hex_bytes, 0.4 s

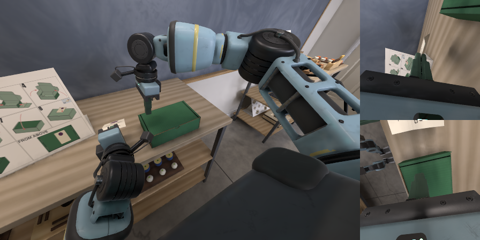R -121 284 360, -12 99 -7, -49 1 87, 0. L -220 296 273, -49 20 85, 10 98 -17, 0. Base. Camera 431, 0 68 74, 100 0 0

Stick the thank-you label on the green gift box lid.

800800800800800800FF3800800800800800800FF87FF517812
